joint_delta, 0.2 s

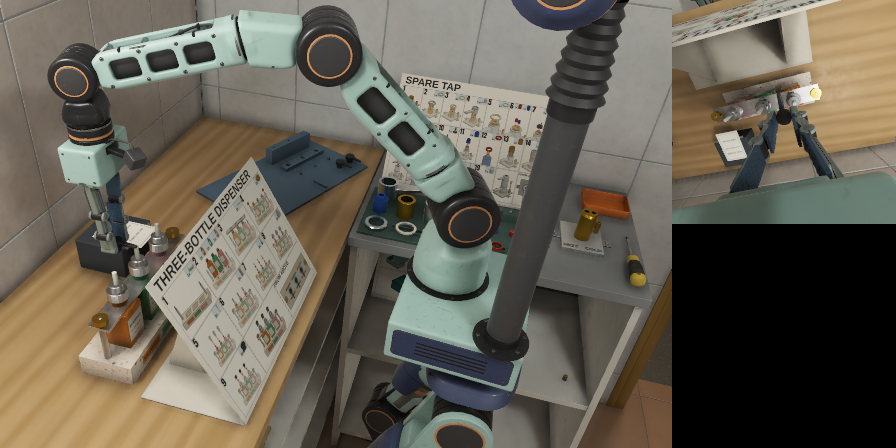R joints -23 37 -1 67 1 78 16, 565 227 1100, -4 0 -100, -11 99 0, 24. Torso joints 391. Base. Camera -11 902 1722, 23 -79 -57, -95 -32 7

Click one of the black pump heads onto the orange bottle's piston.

R486513503498498489513490 B500500500
